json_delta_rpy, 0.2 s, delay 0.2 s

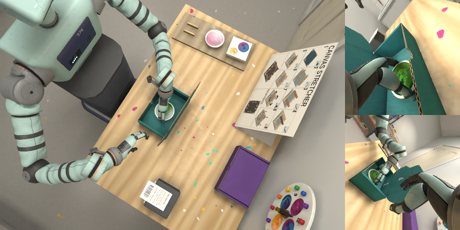R 475 -193 1033, 33 25 -91, 15 94 31, 50, tips 13 8 104, 18 71 105, 3 71 105. L 460 1 862, 5 9 -100, -38 92 6, 81, tips 11 -1 106, 18 -103 96, 3 -104 97. Base. Camera 608 -183 1902, -9 17 -98, 86 50 1

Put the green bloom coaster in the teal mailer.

{"right": {"grip": 0.63}, "left": {"thumb": {"thumb_x": 0.0, "thumb_y": 1.8, "thumb_z": -0.1}, "index": {"index_x": 0.1, "index_y": -2.6, "index_z": -1.3}, "middle": {"middle_x": 0.0, "middle_y": -1.9, "middle_z": -2.0}}}
